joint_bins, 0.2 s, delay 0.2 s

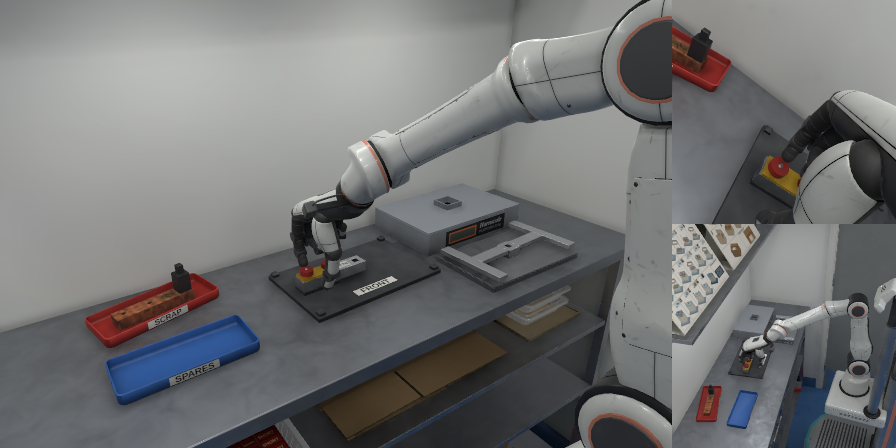R joints -12 2 119 -9 19 1, 628 138 70, 10 3 -99, 98 16 10, 41, tips 22 24 176, 20 112 178, 9 62 105, -14 57 94, -30 56 84. Torso joints 368. Base. Camera -151 450 531, 83 -38 -40, -43 -90 -3

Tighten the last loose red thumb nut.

133 134 120 165 136 73 58 129 125 127 129 124 127 128 128 128 128 128 128 128 128 128 128 128 128 128
